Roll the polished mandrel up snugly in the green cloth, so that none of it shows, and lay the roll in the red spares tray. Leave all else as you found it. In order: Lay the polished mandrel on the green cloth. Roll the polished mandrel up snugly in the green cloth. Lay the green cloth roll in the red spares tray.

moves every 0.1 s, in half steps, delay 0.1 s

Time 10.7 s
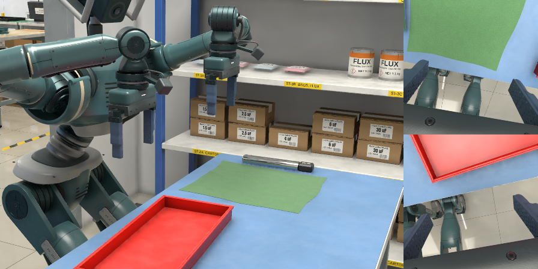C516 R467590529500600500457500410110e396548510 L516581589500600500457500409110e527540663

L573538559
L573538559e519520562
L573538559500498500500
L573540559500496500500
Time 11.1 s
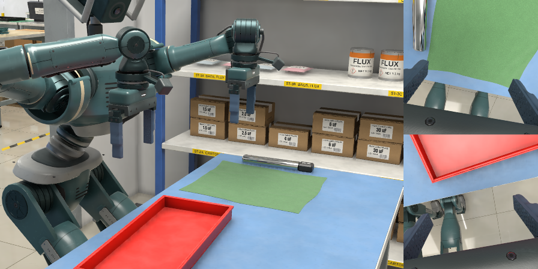C516 R467590529500600500457500410110e396548510 L531589601500600500459500409110e533545676

L573542559
L569550555502498500500
L563558551
L555568545500498500500
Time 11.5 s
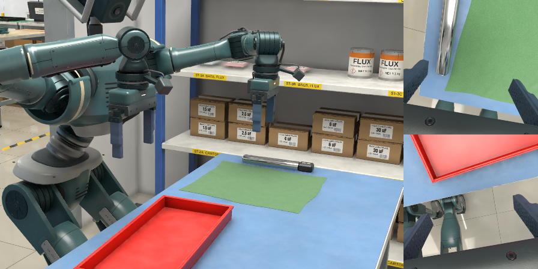C516 R467590529500600500457500410110e396548510 L546598613500600500461500408110e535551688

L547570539
L534556527500498500500e502520520
L522536516
L510516508
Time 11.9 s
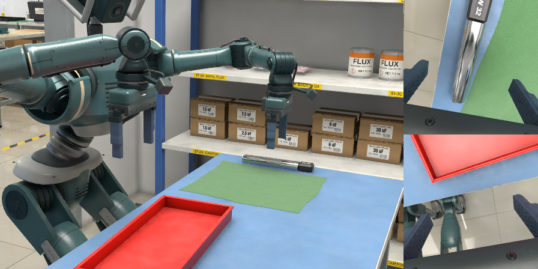C516 R467590529500600500457500410110e396548510 L556611621500600500462500408110e536558694

hold
L500500500
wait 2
R502500502
R506500510504502498500
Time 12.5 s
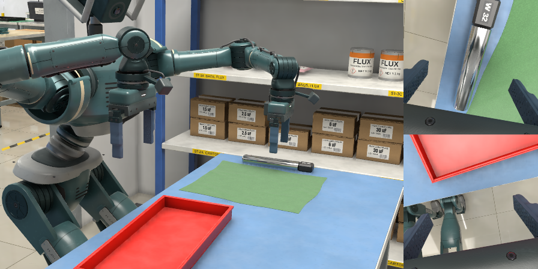C516 R467590529500600500457500410110e396548510 L557613622500600500462500407110e536559695

R512500522510504496500
R517498532514504492500
R525496544518506490500
R529494557524510490500
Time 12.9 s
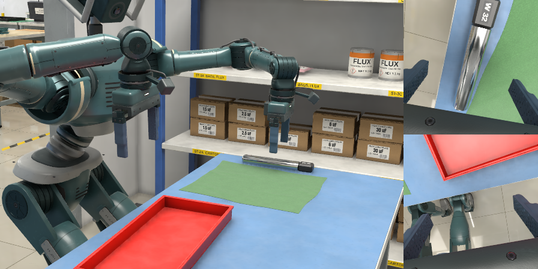C516 R470590534504600508455508411110e397548510 L557613622500600500462500407110e536559695

R533492569532512491500
R537486579538514489500
R540476589542518489500e512492500
R544466597548522491500e516486502
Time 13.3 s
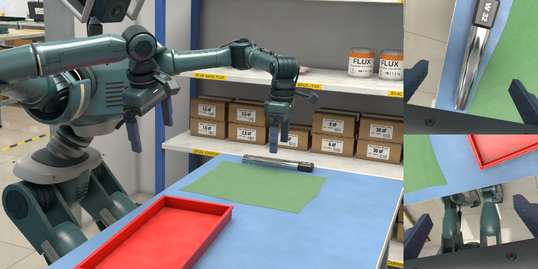C516 R477588549512595530448532421110e400547509 L557613622500600500462500407110e536559695

R546456605554526493500
R548446607562530497500
R550432609568534503500
R552420605572538509500
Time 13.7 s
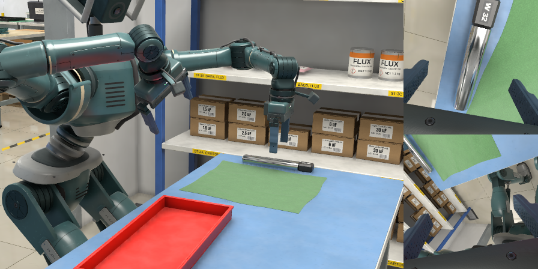C516 R487578570524576560436559451110e404545510 L557613622500600500462500407110e536559695

R554410595576540515500e530492503
R558402583582542524500e528494501
R563400567585544532500e530498501
R569400549587546540500
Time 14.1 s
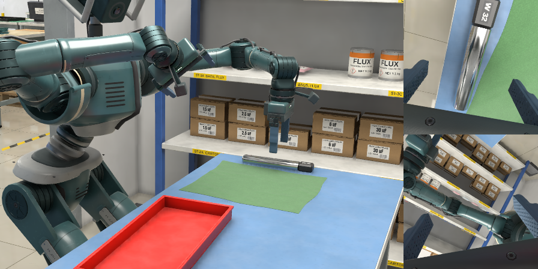C516 R498559589537541583421561506110e410544510 L557613622500600500462500407110e536559695

R575408531589548548500
R580420511591550554500
R584442494591550562500
R584464480591548568500
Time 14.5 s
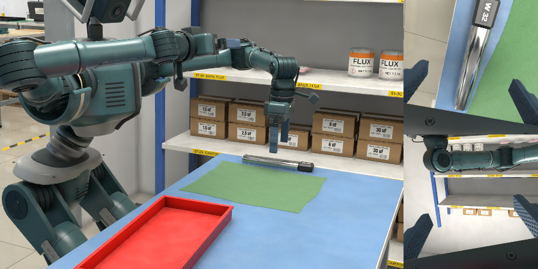C516 R514542594559505580420510559110e418544510 L557613622500600500462500407110e536559695

R583492470589548572500
R577516459585550574500e536510503
R569534445579552573500e532510503
R557544433571554569500e526510502
